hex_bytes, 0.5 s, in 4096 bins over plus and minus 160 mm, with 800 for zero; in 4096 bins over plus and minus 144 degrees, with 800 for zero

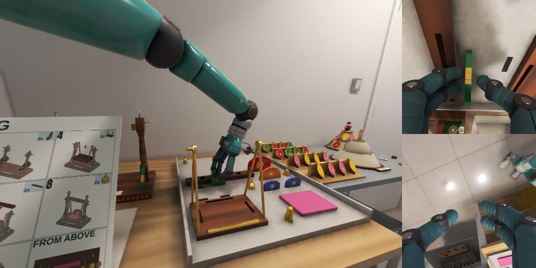R 466 -43 -207, 0 100 2, -100 0 9, 29, tips 0 -24 145, 12 23 146, -12 23 147. L 59 231 421, -37 92 -9, 22 -1 -98, 20, tips 0 19 146, 12 -18 146, -12 -18 146. Base. Head 46 11. Camera 285, 0 20 98, 100 0 0

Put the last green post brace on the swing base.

800800800800800800C3880080080080080080080080080080180180A800800800EEE8007AA7FC800848801800847801800800800800800
